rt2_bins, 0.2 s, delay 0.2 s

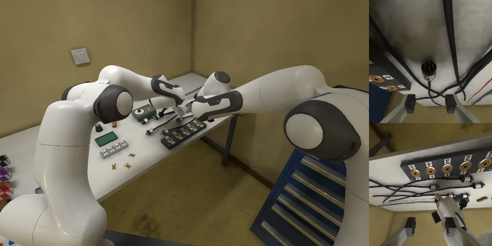R 695 59 1027, 43 35 -83, -63 78 0, 45. L 807 191 920, 27 -33 -90, 77 64 0, 45. Camera -78 13 1528, 78 12 -61, 15 -99 0

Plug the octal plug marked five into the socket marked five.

0 128 128 128 128 128 128 112 127 128 115 128 128 128 112
